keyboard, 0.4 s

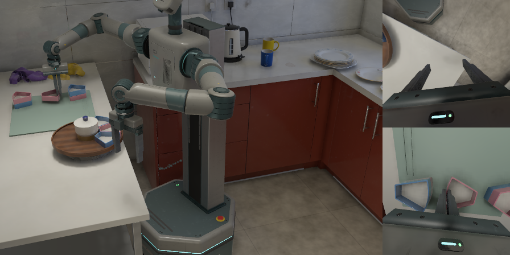R -728 1057 2342, 1 100 0, -97 1 -26, 4. L -238 924 1494, 0 100 0, 79 0 -61, 104. Base. Camera 1104, 0 48 88, 100 0 0

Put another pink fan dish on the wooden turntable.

R> d44 r26 s74 q20 x4
